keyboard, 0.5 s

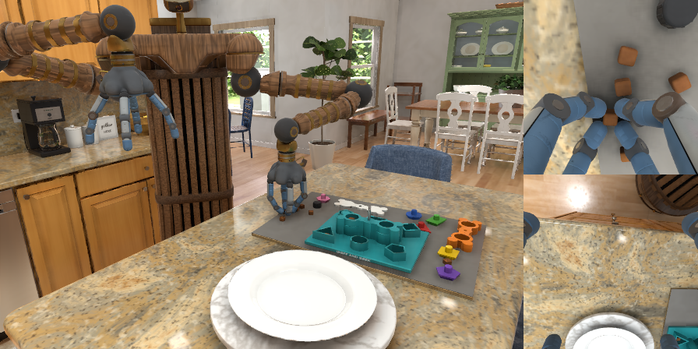R -354 191 969, 0 100 0, 98 0 20, 195, tips 0 -110 179, 109 0 179, 0 109 179, -109 0 179. L 75 512 1188, 0 100 1, 99 0 11, 20, tips 0 20 178, 20 0 178, 0 -20 179, -19 0 178. Base. Camera 543, -1 31 95, 100 3 0

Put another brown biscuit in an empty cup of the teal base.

L> d3 r21 s4 x16 thumb 0 -4 -2 index -4 0 -2 middle 0 3 -2 ring 4 0 -3
